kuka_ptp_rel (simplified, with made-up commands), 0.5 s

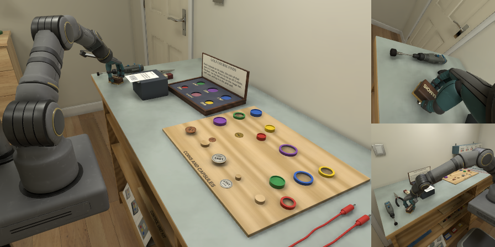R joints -68 48 -4 65 -28 39 52, 357 537 20, 1 0 -100, 85 53 1, 29, tips 13 17 104, 18 59 106, 3 59 105. Torso joints 475. Base. Camera 129 -636 456, 38 78 -50, 90 -44 0

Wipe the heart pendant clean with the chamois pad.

PTP_REL {A1 0.03, A2 -0.05, A3 -0.01, A4 0.09, A5 0.00, A6 -0.06, A7 -0.02}
GRIP(14.4)
